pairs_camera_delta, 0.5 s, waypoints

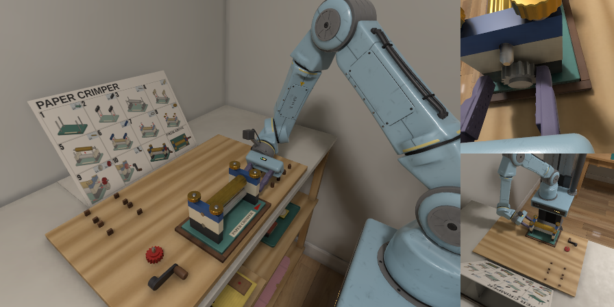R 38 71 672, -54 73 -42, -81 -32 49, 46. Camera 1277, 2 -85 -52

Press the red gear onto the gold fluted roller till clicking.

position x=+3 y=-73 z=-33 rotation rx=+11.6 ry=+4.8 rz=-7.1 grip=+4
